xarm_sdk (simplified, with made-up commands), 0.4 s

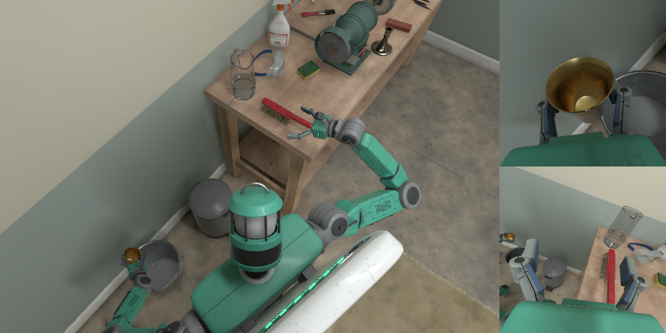R 373 -456 1107, 86 40 -30, 43 -90 3, 116. L 576 338 499, 90 -7 -44, -28 -86 -43, 66. Base. Camera -137 146 2176, 38 -29 -88, -63 -78 -2
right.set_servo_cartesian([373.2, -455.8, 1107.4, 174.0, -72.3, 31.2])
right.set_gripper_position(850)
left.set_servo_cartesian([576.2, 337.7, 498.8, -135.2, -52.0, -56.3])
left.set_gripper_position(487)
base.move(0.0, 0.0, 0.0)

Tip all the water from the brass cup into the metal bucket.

right.set_servo_cartesian([373.1, -456.1, 1107.2, 173.8, -72.3, 31.3])
left.set_servo_cartesian([577.0, 348.4, 422.5, -124.4, -40.9, -63.0])
left.set_gripper_position(419)
base.move(0.0, 0.1, 0.0)
